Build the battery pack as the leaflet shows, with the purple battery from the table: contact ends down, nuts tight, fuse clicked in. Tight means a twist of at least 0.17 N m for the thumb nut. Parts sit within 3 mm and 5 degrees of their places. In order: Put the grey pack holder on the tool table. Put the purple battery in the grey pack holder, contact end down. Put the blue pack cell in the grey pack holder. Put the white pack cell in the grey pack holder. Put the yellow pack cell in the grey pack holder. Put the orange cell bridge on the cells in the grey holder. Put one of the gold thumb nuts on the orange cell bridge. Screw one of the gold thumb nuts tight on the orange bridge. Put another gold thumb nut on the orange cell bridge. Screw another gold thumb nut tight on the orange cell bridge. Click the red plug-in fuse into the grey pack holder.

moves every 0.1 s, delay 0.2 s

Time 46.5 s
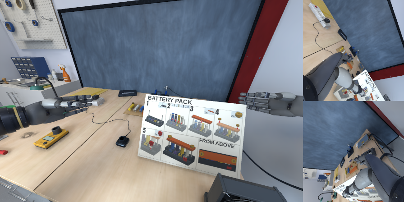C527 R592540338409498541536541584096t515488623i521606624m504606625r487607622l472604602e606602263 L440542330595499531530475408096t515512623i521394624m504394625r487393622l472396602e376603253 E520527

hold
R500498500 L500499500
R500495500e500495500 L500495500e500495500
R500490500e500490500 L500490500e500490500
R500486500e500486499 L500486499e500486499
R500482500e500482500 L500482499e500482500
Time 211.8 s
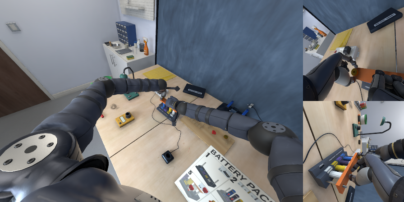C546 R539645378539574556418499558001t515535624i516559626m506544574r490540566l479539559e583572281 L521644399500600500481500402014t509473624i521433625m507455570r490458562l478460556e446574340 E529546

Lt502487498i501513498
Lt501487497i502514497
Lt497489498i502513497
Li502513496
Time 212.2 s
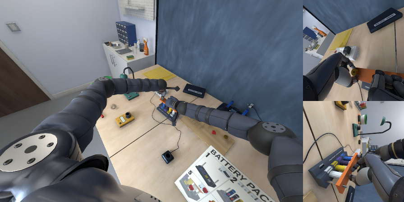C546 R539645378539574555418499558001t515535624i516559625m506544574r490540566l479539559e583572281 L521644399500600500481500402009t516469624i516435626m507455570r490458562l478460556e446574340 E529546

Lt496489497i503513496
Lt496488497i504514496
Rt501499500i501500500 L500502501t497487497i505514496
Lt497486497i504515496
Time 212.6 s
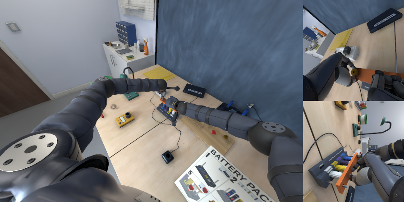C546 R539645378539574556418499558001t515535624i516559625m506544574r490540566l479539559e583572281 L522644399500600500481500402008t512469624i517436626m507455570r490458562l478460556e446574340 E529546

Lt499485497i503515496
Lt501485498
Li499513496
Lt497499500i503499500
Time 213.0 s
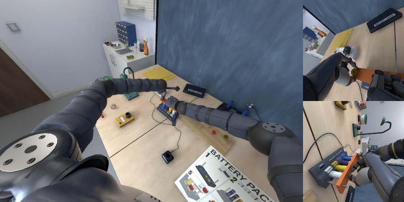C546 R539645378539574556418499558001t515535624i516559625m506544574r490540566l479539559e583572281 L522644398500600500481500402003t504466624i526442625m507455570r490458562l478460556e447574340 E529546

Lt496502500i505497500
Ri500499500 Lt497503500i502495500
Lt503506500i497493500
Lt511508500i490492500
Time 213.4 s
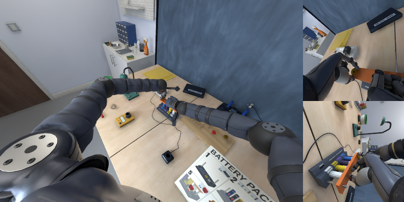C546 R539645378539574556418499558001t515535624i516559625m506544574r490540566l479539559e583572281 L521644399500600500481500402003t499466624i531441625m507455570r490458562l478460556e447574340 E529546

Lt515507500i486493500
Lt513503500i489498500
Lt507497499i494504500
Ri500500501 Lt502490498i499511498
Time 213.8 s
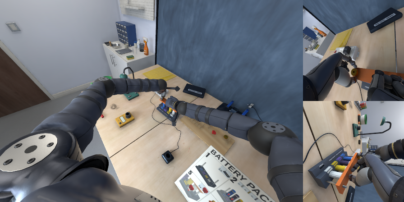C546 R539645378538574556418499558001t515535624i516559625m506544574r490540566l479539559e583572281 L522644399500600500481500402015t512474624i519432625m507455570r490458562l478460556e447574340 E529546

Lt501486497i502514497
Lt498489498i502513497
Lt497489498
Rt501499501i500501500 Li503513496
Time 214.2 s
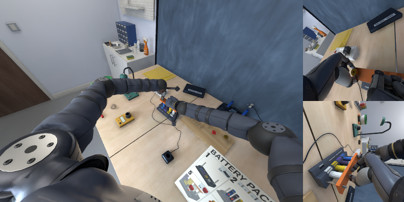C546 R539645378538574556418499558001t515535624i516558626m506544574r490540566l479539559e583572281 L522644399500600500481500402009t516470624i516436625m507455570r490458562l478460556e447574340 E529546

Lt496488497i504513496
Lt496487497i505514496
Lt497486497i504514496
Ri500501500 Lt498485497i503514496
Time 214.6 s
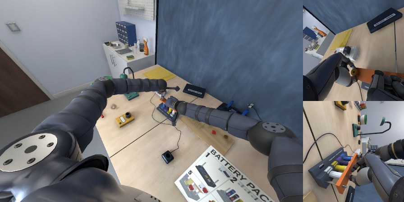C546 R539645378538574556418499558001t515535625i516558626m506544574r490540566l479539559e583572281 L522644399500600500481500402008t511470624i519437625m507455570r490458562l478460556e447574340 E529546

Lt500484498i501514497
hold
Rt502499500 Lt496498500i503500500
Lt495501500i505497500
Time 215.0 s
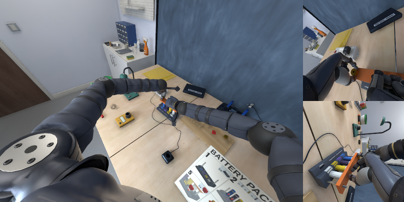C546 R539645378539574556418499558001t515535625i516559626m506544574r490540566l479539559e583572281 L522644398500600500481500402001t503466625i526443626m507455570r490458562l478460556e447574340 E529546

Ri500501500 Li505496500
Lt501504500i500494500
Lt508507500i492493500
Lt514508500i486493500
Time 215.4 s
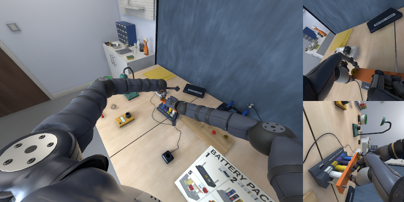C546 R539645378539574556418499558001t515535624i516559625m506544574r490540566l479539559e583572281 L521644399500600500481500402004t499467625i531440625m507455570r490458562l478460556e446574340 E529546

Lt514506499i487495500
Lt509500499i492501499
Lt504492498i498508498
Lt501486498i501514498
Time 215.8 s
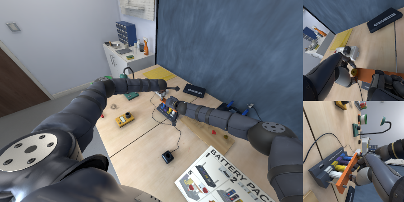C546 R539645378539574556418499558001t515535624i516559625m506544574r490540566l479539559e583572281 L522644399500600500481500402016t514474624i516432625m507455570r490458562l478460556e447574340 E529546

Lt498488498i502514498
Lt498489498i502513497
Lt497489497i503513496
Lt497488497i504513496
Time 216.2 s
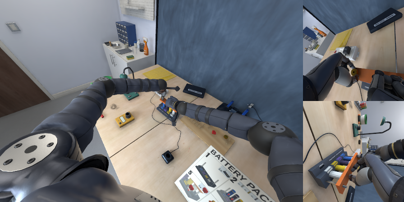C546 R539645378539574556418499558001t515535624i516559625m506544574r490540566l479539559e583572281 L522644399500600500481500402009t515470624i515436626m507455570r490458562l478460556e446574340 E529546

Rt502499500 Lt496487497i504513496
Lt496486497i504514496
Lt497485497i503514496
Li503514496
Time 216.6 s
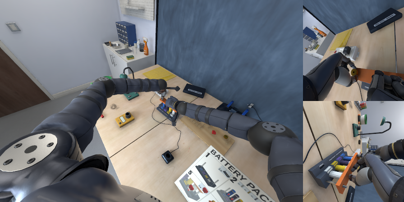C546 R539645378538574556418499558001t515535624i516559625m506544574r490540566l479539559e583572281 L522644398500600500481500402008t510469624i520437626m507455570r490458562l478460556e447574340 E529546

Lt501485498i501514496
Ri501500500 Lt496497500i503502500
Lt495499500i504498501
Lt494501499i504496500
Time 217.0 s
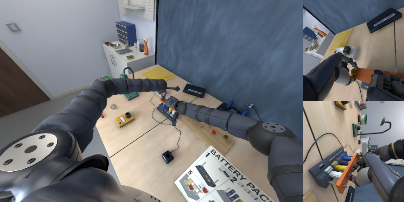C546 R539645378538574556418499558001t515535624i516559625m506544574r490540566l479539559e583572281 L522644398500600500481500402001t504466624i527444625m507455570r490458562l478460556e446574340 E529546

Lt498503500i502495500
Lt505506500i495493500
Lt512508500i488492500
Lt515507500i485494500
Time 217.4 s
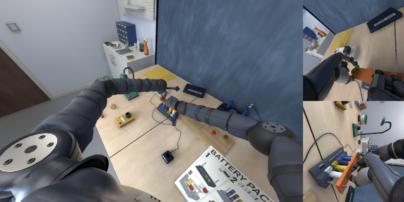C546 R539645378539574556418499558002t515534624i516559625m506544574r490540566l479539559e583572281 L521644399500600500481500402006t499468624i531439625m507455570r490458562l478460556e447574340 E529546

Lt512502500i490499500
R500508499 Lt506495499i496506499
Ri500500501 Lt502488498i500512498
Lt501486497i502514497
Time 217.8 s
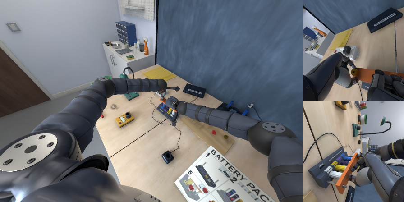C546 R539645378539574556418499558002t515534624i516559625m506544574r490540566l479539559e583572281 L522644399500600500481500402015t515474624i515433625m507455570r490458562l478460556e447574340 E529546

Lt497489498i502513497
Li503513496
Lt496489497i503513496
R501508499i500502500 Lt496488497i504514496
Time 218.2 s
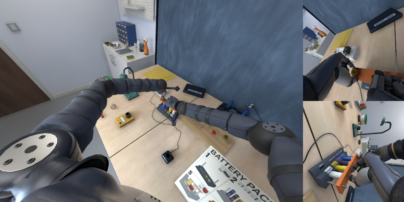C546 R539645378538574556418499558002t515534624i516558626m506544574r490540566l479539559e583572281 L522644399500600500481500402009t515469624i515435626m507455570r490458562l478460556e447574340 E529546

Lt497487497i505514496
Lt498486497i505514496
R501507499 Lt499485497i503514496
Rt501500501 Lt501485498i501514496
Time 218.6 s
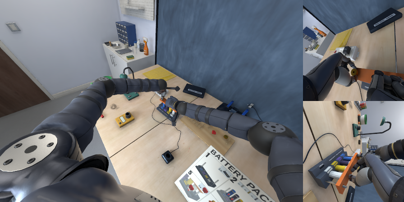C546 R539645378538574556418499558002t515535624i516559625m506544574r490540566l479539559e583572281 L522644398500600500481500402007t508468624i522438625m507455570r490458562l478460556e447574340 E529546

hold
Lt497499500i503500500
R500507500 Lt495502500i504497501
Rt502499500 Lt497503500i503496501
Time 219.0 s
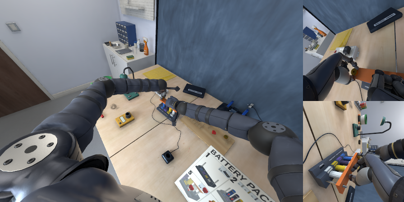C546 R539645378539574555418499558001t515535625i516559626m506544574r490540566l479539559e583572281 L521644398500600500481500402000t502465624i528444625m507455570r490458562l478460556e446574340 E529546

Lt502505500i498494500
Lt510507500i491492500
Lt515507500i486493500
Lt513504500i487496500
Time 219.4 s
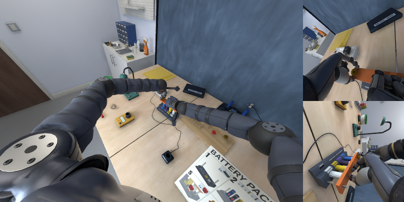C546 R539645378539574555418499558001t515535625i516559625m506544574r490540566l479539559e583572281 L522644399500600500481500402007t501469624i529438625m507455570r490458562l478460556e446574340 E529546

Lt508498499i493503499
Lt503491498i499510498
Lt501486497i501514497
Lt498488498i502513497
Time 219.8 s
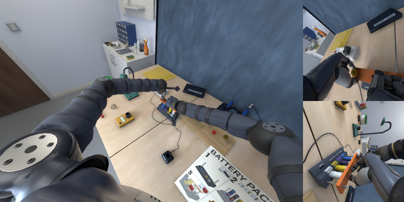C546 R539645378539574555418499558001t515535625i516559625m506544574r490540566l479539559e583572281 L522644398500600500481500402012t516472624i515434625m507455570r490458562l478460556e446574340 E529546

hold
Lt497489497i503512496
Lt497488497i504513496
Rt502500500 Lt496487497i505513496
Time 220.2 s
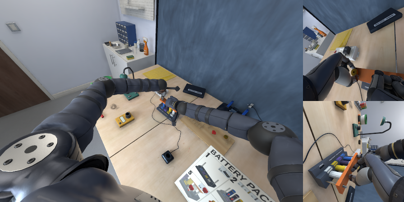C546 R539645378538574555418499558001t515535625i516559625m506544574r490540566l479539559e583572281 L522644399500600500481500402009t514470624i516436625m507455570r490458562l478460556e446574340 E529546

Lt497486497i505514496
Lt497485497
Lt499484498i501514497
Li500513497
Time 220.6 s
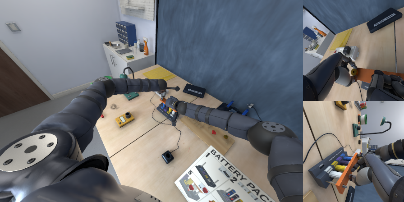C546 R539645378538574555418499558001t515535624i516559625m506544574r490540566l479539559e583572281 L522644398500600500481500402004t506468624i524441625m507455570r490458562l478460556e446574340 E529546

Lt497497500i504501500
Lt496500500i505498500
L500502502t495501499i504496500
R500508499 Lt499503499i501495500
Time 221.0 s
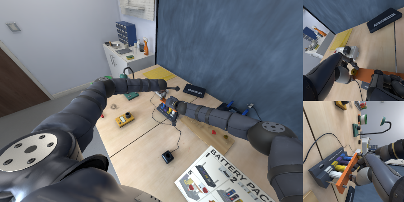C546 R539645378539574555418499558001t515535624i516559625m506544574r490540566l479539559e583572281 L522644398500600500481500402002t501467625i529443625m507455570r490458562l478460556e447574340 E529546

Lt506507500i494492500
Lt513508500i487492500
Lt515506500i486494500
Lt511500500i491500500
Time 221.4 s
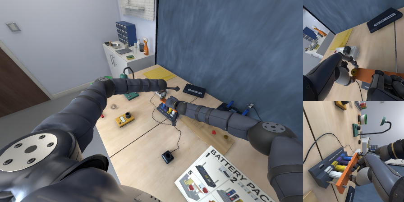C546 R539645378539574556418499558001t515535624i516559625m506544574r490540566l479539559e583572281 L521644399500600500481500402012t506472624i524434625m507455570r490458562l478460556e446574340 E529546

Lt505493499i497507499
Ri500502501 Lt502487498i501513498
Lt501487497i502514497
Lt498489498
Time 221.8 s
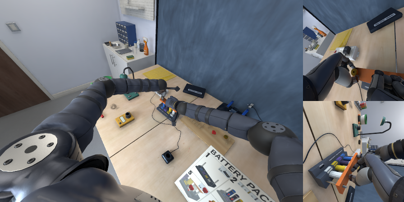C546 R539645378539574556418499558001t515535624i516559625m506544574r490540566l479539559e583572281 L522644399500600500481500402009t516470624i515435625m507455570r490458562l478460556e446574340 E529546

R501507500 Lt496490497i502513496
Lt496489497i503513496
Lt496488497i505513496
Lt496487497i505514496
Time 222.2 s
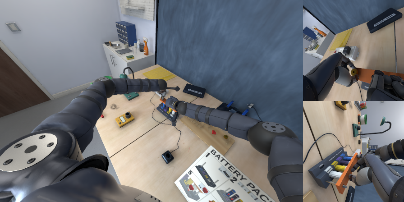C546 R539645378538574556418499558001t515535624i516559626m506544574r490540566l479539559e583572281 L522644398500600500481500402008t514469624i517436625m507455570r490458562l478460556e447574340 E529546

Lt496486497i504514496
Lt497485498i502514497
Rt502500499 Lt498485498i500513497
hold
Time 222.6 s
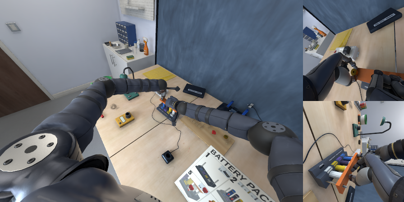C546 R539645378538574556418499558001t515535624i516559626m506544574r490540566l479539559e583572281 L522644398500600500481500402004t508468625i525442625m507455570r490458562l478460556e447574340 E529546

Rt502500500 Lt494498499i504498500
Lt492500499i505496500
Lt495502499i504494500
Lt502505499i497493500
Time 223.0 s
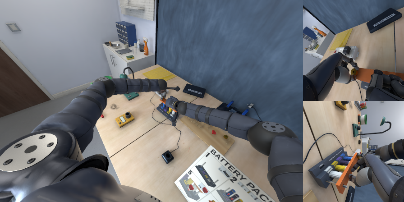C546 R539645378538574555418499558001t515535624i516559626m506544574r490540566l479539559e583572281 L521644398500600500481500402003t500467625i530441625m507455570r490458562l478460556e447574340 E529546

Ri500502500 Lt511508500i490492500
Lt515507500i486493500
Lt513503500i489498500
R500507499t501499501 Lt507496499i494504499
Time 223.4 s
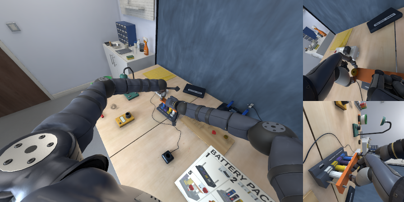C546 R539645378539574555418499558001t515535624i516559625m506544574r490540566l479539559e583572281 L521644399500600500481500402014t510473624i521433625m507455570r490458562l478460556e446574340 E529546

Lt502489498i499511498
Lt501486497i502514497
Lt498489498
Ri501501500 Lt497489497i502512497
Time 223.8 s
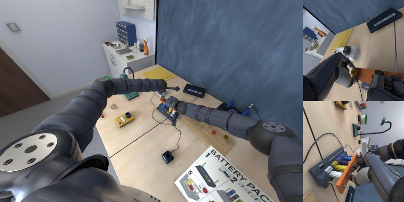C546 R539645378539574555418499558001t515535624i516559625m506544574r490540566l479539559e583572281 L522644398500600500481500402009t516470624i515436625m507455570r490458562l478460556e446574340 E529546

Lt496489497i503513497
Lt496488497i504513496
R500508499 Lt495487497i504513496
Lt495486497i504514496
Rt501498500 Lt496485498i503514497
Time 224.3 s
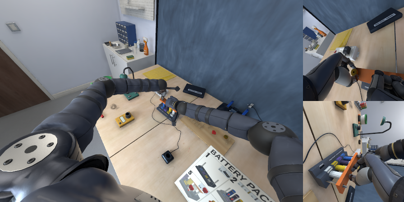C546 R539645378539574555418499558001t515535625i516560625m506544574r490540566l479539559e583572281 L522644398500600500481500402008t513469624i519437625m507455570r490458562l478460556e447574340 E529546

Ri500500501 Lt497485498
Lt498485497i499513496
Rt502498500 Lt493497499i504501500
Lt491499499i505498500
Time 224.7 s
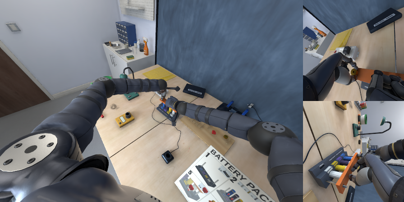C546 R539645378539574556418499558002t515535624i516559626m506544574r490540566l479539559e583572281 L522644398500600500481500402003t508467625i526442625m507455570r490458562l478460556e447574340 E529546

Lt492500499i505496500
Lt499503499i500494500
Rt502500500 Lt508507500i493492500
Lt514508500i486492500
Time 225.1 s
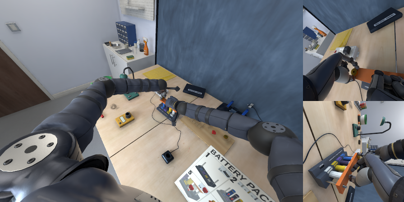C546 R539645378538574556418499558003t515533624i516558626m506544574r490540566l479539559e583572281 L522644398500600500481500402004t499467625i531440625m507455570r490458562l478460556e447574340 E529546

Rt502501500 Lt514505500i486495500
Lt509499499i492502500
Rt502501501 Lt504492498i498509498
Rt502502501 Lt501487497i501514497
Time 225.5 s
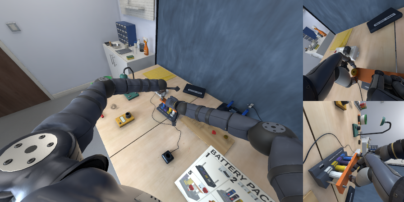C546 R539645378538574556418499558003t515533624i516559626m506544574r490540566l479539559e583572281 L522644398500600500481500402016t514474625i516432625m507455570r490458562l478460556e447574340 E529546

Lt498488498i502514497
hold
Ri500501500 Lt497489498i503513497
Rt502501499 Lt497488497i504513496
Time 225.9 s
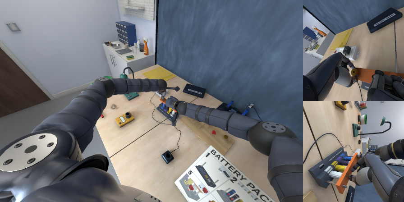C546 R539645378539574555418499558001t514535625i516559626m506544574r490540566l479539559e583572281 L522644399500600500481500402009t515470624i515436626m507455570r490458562l478460556e446574340 E529546

Lt496487497i505514496
Lt496486497i505514496
Ri501501500 Lt495485497i504515496
Lt496485497i502515496
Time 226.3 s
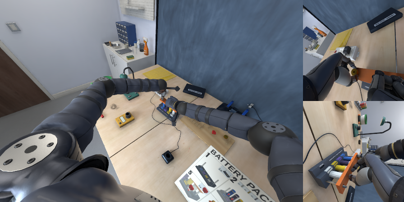C546 R539645378539574556418499558001t515535624i516559626m506544574r490540566l479539559e583572281 L522644399500600500481500402008t512469625i521437626m507455570r490458562l478460556e447574340 E529546

Lt497485497i500514496
Lt493497499i503499500
Ri501499500 Lt491499499i505496501
Rt502499501 Lt491500499i506495501
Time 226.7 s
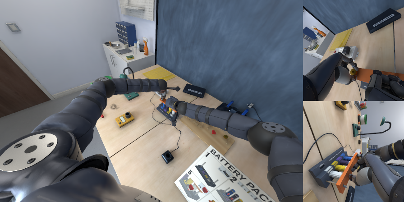C546 R539645378538574556418499558001t515536624i516560625m506544574r490540566l479539559e583572282 L522644398500600500481500402002t505467625i527444625m507455570r490458562l478460556e447574340 E529546

Lt496502499i502495500
Lt504506500i495493500
Rt502499500 Lt512508500i488492500
Lt516506500i486494500
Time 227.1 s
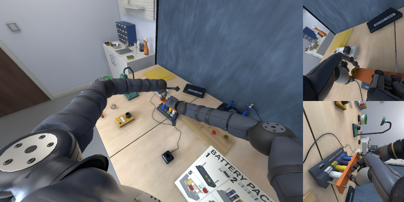C546 R539645378539574555418499558001t515535625i516559625m506544574r490540566l479539559e583572281 L522644398500600500481500402007t500469624i529438625m507455570r490458562l478460556e447574340 E529546

Lt512502500i490499500
Lt506495499i496505499
Lt502488498i500512498
Lt501486497i502514497
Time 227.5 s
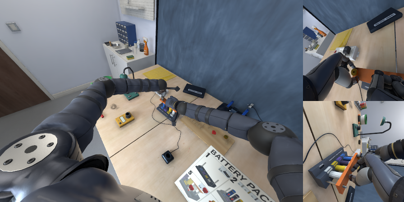C546 R539645378539574556418499558001t515535624i516559625m506544574r490540566l479539559e583572281 L522644398500600500481500402013t516473624i515434625m507455570r490458562l478460556e447574340 E529546

Lt498489497
Lt497489497
Lt496488497i503513496
Lt496487497i504513496
Ri500500501 Lt496486497i505514496
Lt495485497i504514496
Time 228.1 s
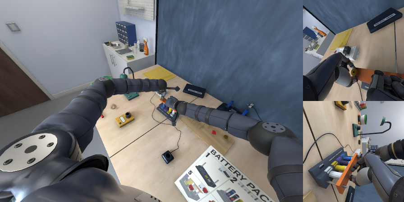C546 R539645378538574556418499558001t515535624i516559625m506544574r490540566l479539559e583572281 L522644398500600500481500402009t514470624i517436625m507455570r490458562l478460556e447574340 E529546

Lt495485497i503515496
R501508500 Lt495484497i501515496
hold
Lt490498499i504497501
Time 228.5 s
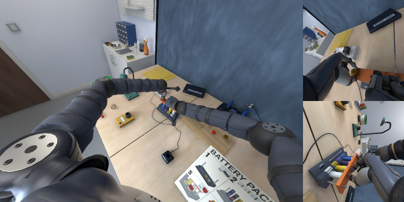C546 R538645378538574556418499558001t515535624i516559626m506544574r490540566l479539559e583572282 L522644398500600500480500402002t510467625i525444624m507455570r490458562l478460556e447574340 E529546

R500508500 L496502505t489500499i506493502
Ri501500499 Lt491501499i506492502
Lt500504499i499492500
R501508499 L502501501t509507500i491492500
